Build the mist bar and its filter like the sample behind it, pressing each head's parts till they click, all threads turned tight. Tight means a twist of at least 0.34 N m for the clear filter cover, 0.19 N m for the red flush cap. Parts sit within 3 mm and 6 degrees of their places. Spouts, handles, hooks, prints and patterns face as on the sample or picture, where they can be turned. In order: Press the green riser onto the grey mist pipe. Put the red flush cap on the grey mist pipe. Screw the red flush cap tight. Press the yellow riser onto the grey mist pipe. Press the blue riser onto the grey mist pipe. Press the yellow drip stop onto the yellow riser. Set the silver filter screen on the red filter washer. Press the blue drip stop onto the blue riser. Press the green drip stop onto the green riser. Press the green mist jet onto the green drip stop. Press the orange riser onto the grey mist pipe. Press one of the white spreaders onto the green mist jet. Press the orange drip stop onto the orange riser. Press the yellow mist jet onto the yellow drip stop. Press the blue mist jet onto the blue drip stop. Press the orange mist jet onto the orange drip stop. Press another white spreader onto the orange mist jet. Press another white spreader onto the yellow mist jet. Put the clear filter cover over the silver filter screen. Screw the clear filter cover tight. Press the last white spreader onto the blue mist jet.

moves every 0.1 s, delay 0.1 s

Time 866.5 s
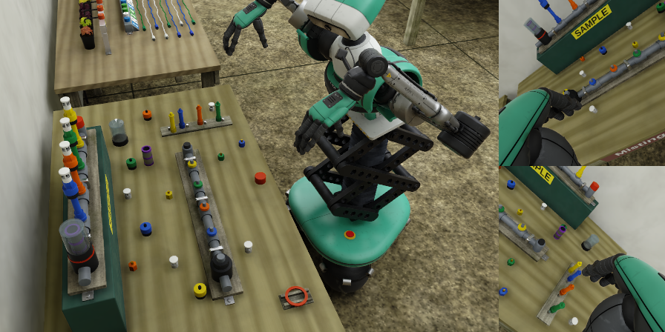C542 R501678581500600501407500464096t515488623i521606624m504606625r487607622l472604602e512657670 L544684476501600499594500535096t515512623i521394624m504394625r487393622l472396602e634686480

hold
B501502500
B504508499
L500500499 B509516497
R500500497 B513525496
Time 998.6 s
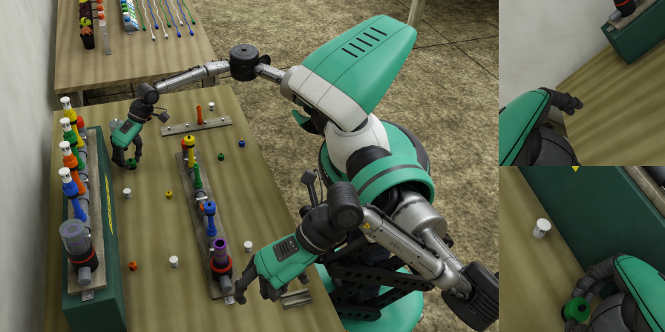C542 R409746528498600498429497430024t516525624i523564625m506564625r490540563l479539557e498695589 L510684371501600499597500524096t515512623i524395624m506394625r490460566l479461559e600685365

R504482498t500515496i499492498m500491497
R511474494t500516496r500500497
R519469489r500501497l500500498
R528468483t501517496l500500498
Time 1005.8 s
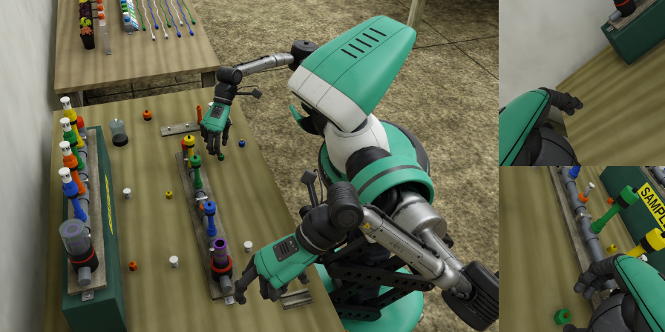C542 R479739536499600497458497409040t515519624i524574625m507574625r490540566l479539560e549704615 L510684371501600499597500524096t515512623i524395624m506394625r490460566l479461559e600685365

R500517501m500495500
R500519501t500504500i500495500m500494500
R500516500t499503500i500495500m500494500
R500509500t499503500m500494500
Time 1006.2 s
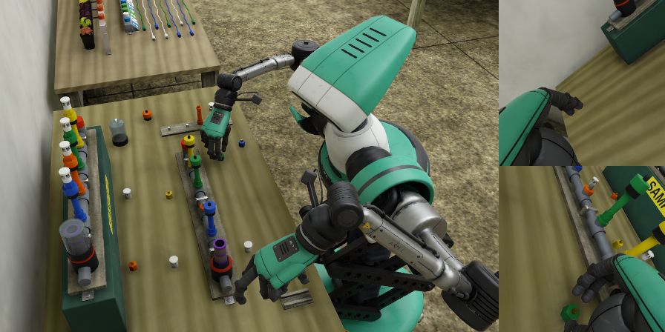C542 R479745536499600497458497409028t516524624i524568625m507567626r490540566l479539560e550704615 L510684371501600499597500524096t515512623i524395624m506394625r490460566l479461559e600685365

Rt500504500i500495500m500494500
Rt500504500i500495500m500494500
Rt500504500i500495500m500494500
Rt500504500i500495500m500494500
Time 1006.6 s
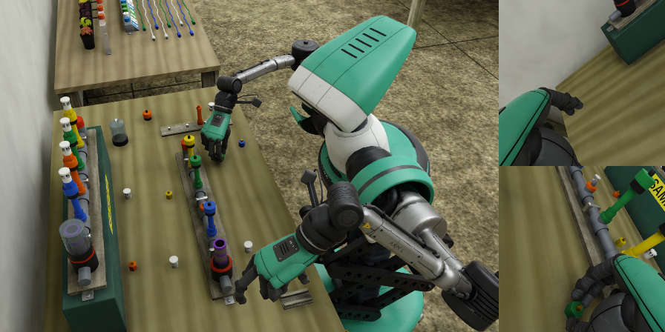C542 R479747536499600497458497409018t515529624i524562625m507560626r490540566l479539560e550704615 L510684371501600499597500524096t515512623i524395624m506394625r490460566l479461559e600685365

Rt500504500i500495500m500497500
Rt500499500i500495500m500500499
Rt500504499i499498499m499496498
Rt501512497i499496498m499493497r500501498l500500498
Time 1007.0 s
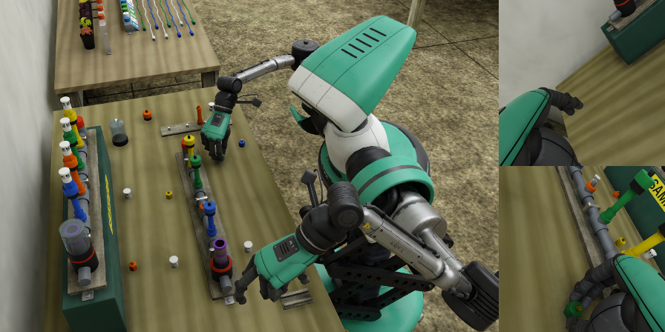C542 R479747536499600497458497409015t515528625i524558626m507558626r490540566l479539560e550704615 L510684371501600499597500524096t515512623i524395624m506394625r490460566l479461559e600685365

Rt501517495i499496498m499492497r500500497
Rt501515496i499495498l501500497
Rt501514496i499493498r500500497
Rr500500497l501500498
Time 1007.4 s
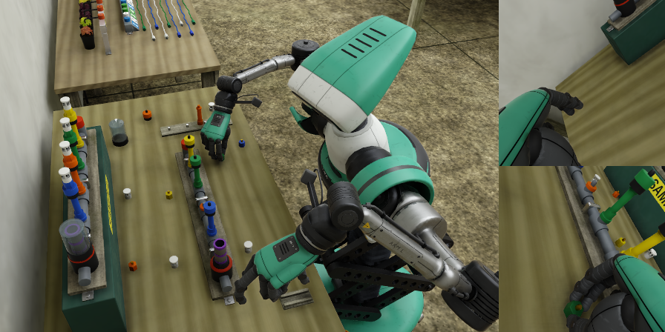C542 R479747536499600497458497409011t515531624i524559625m506556625r490540563l479539557e550704615 L510684371501600499597500524096t515512623i524395624m506394625r490460566l479461559e600685365

Rm500493497l500500498
R500499500t501515495i498492497r500500497l500500498
R500491499l500500498
R499481497500501500500r500500497l500501498
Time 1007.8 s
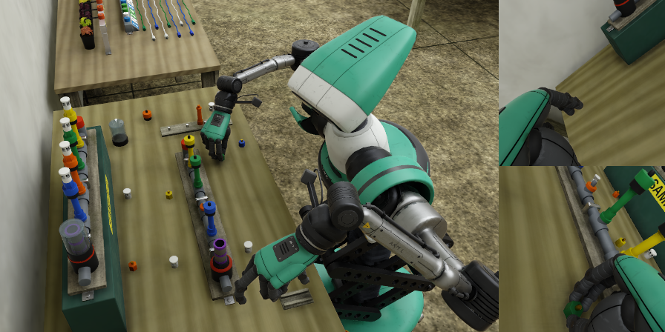C542 R479747536499600497458497409011t516531624i524558625m506556625r491540560l479540555e550704615 L510684371501600499597500524096t515512623i524395624m506394625r490460566l479461559e600685365

R498471491500503500500r500501497l500501498
R496464485500505500500t500516495m500493497l500501498
R493458479500507500500i498491497
R491454475500509500500m500492497r499501499l500501499
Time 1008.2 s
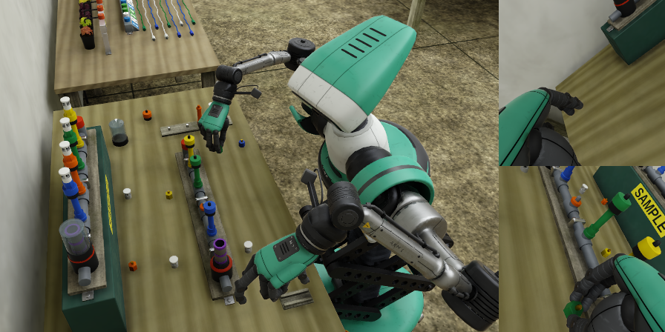C542 R477732530499600497452497413011t515531624i524559625m507556625r491541557l479541552e542701614 L510684371501600499597500524096t515512623i524395624m506394625r490460566l479461559e600685365

R491452473500510500500t501517495l500501499
R491453472500510500500m499492496r499502499
R490456468500511500500
R488461464500513500500t501518494e459469476
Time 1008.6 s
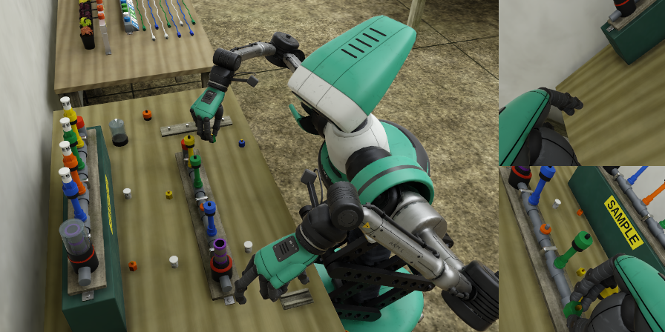C542 R473714520498600498441497419011t515531624i523559625m507555626r490542556l478542551e530695611 L510684371501600499597500524096t515512623i524395624m506394625r490460566l479461559e600685365

R486468459500515500500m499492496
R485475458500515501500
R487483461500514500500
R489487468499512500500
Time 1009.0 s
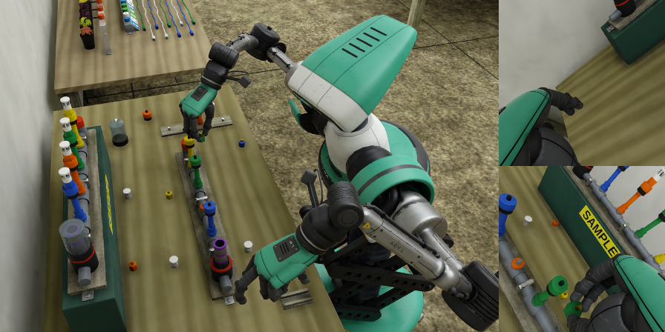C542 R467702504498600499426498433010t515532624i523559625m506555625r490543556l478542551e512682600 L510684371501600499597500524096t515512623i524395624m506394625r490460566l479461559e600685365

R493495477499509501500
R495501485500506501500
R497503493
R499502498
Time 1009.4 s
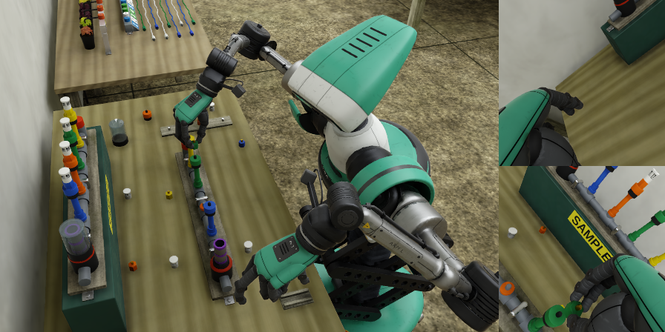C542 R464701495498600499418498443010t515532624i523559625m506555625r490543556l478542551e504676590 L510684371501600499597500524096t515512623i524395624m506394625r490460566l479461559e600685365

Rt500518494i498490496
hold
hold
R500505500
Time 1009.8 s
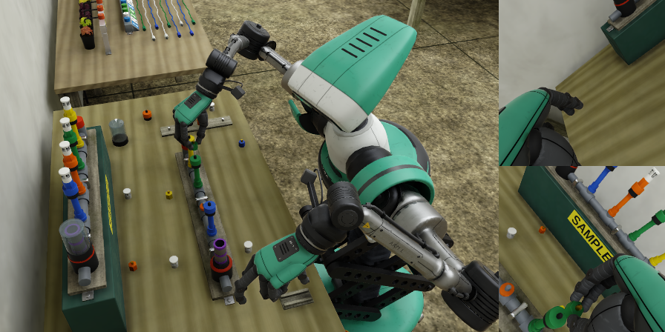C542 R464701495497600499418497443010t515532624i523559625m506555625r490543556l478542551e504676590 L510684371501600499597500524096t515512623i524395624m506394625r490460566l479461559e600685365

R500512500501500499500
R500515500
R501513500
R501510500
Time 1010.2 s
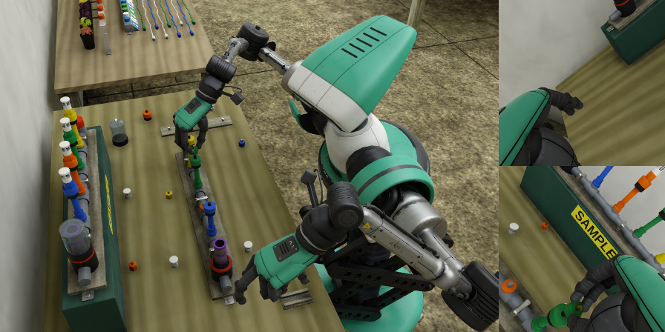C542 R464706495498600500418499442010t515532624i523559625m506555625r490543556l478542551e503677590 L510684371501600499597500524096t515512623i524395624m506394625r490460566l479461559e600685365

R500508500
R500507500t499518494e502499502
R500507501
hold
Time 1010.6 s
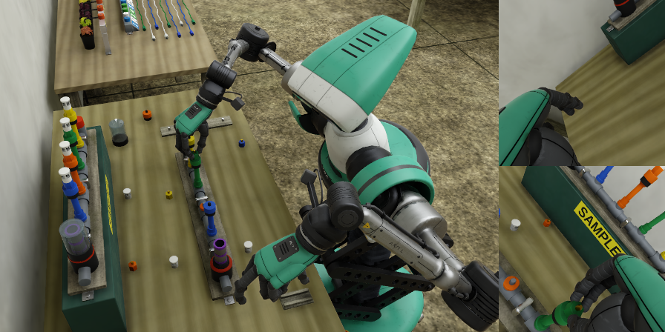C542 R464709495498600500418499442010t514532624i523559625m506555625r490543556l478542551e503678591 L510684371501600499597500524096t515512623i524395624m506394625r490460566l479461559e600685365

hold
R500502500501500500500
hold
R500502500t501521493i499489496m500490495
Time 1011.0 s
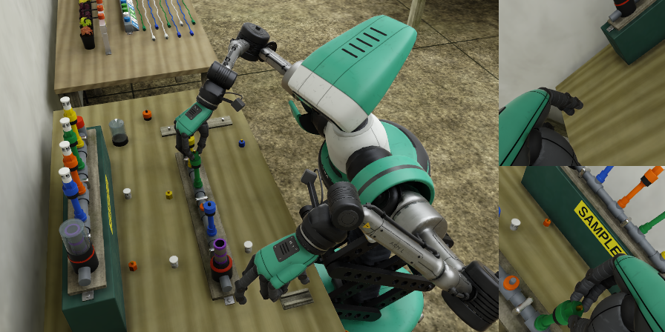C542 R464710495498600500418498442010t514532624i523558625m506555625r490543556l478542551e504678591 L510684371501600499597500524096t515512623i524395624m506394625r490460566l479461559e600685365

R500507500t502526490i498487495m500488494
R500513500t502527490i498486495
R500516501t502527489
R500518500t504527489i498487495m499487493
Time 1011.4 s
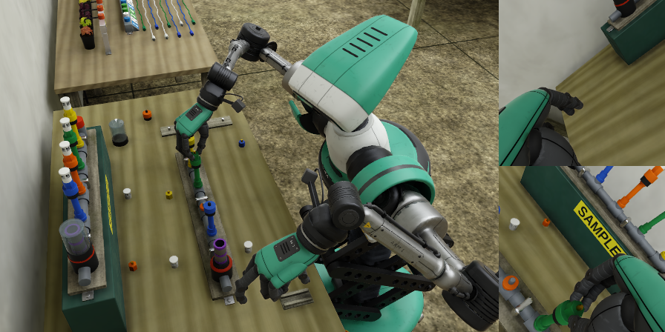C542 R464710495497600500418497443009t514532624i524558625m507555625r490543556l478542551e504678591 L510683371500600499597500524096t515512623i524395624m506394625r490460566l479461559e600685365

R501518500
hold
hold
hold
R502508500
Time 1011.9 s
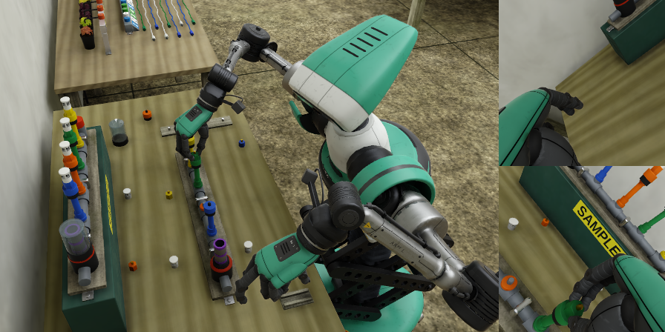C542 R463711495496600499418496443009t514531624i524557624m508554623r490543556l478542551e504679591 L510684371500600499597500524096t515512623i524395624m506394625r490460566l479461559e600685365

R502501500
R502498499
R502496499
R503496499
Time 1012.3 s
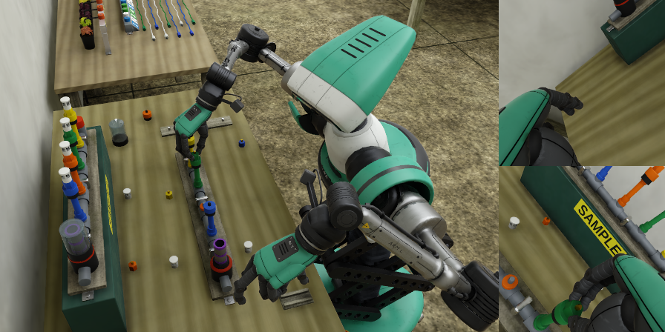C542 R463710495498600501418499443009t514532624i525557625m509555625r490543556l478542551e503678591 L509684371501600499597499524096t515512623i524395624m506394625r490460566l479461559e600685365

hold
R502497499
hold
Rt503521493i497490497m497490495
R502498499t501507498i499497499m499496498
R502499499t500499500i500501500m500501500
Rt500499500m501502500
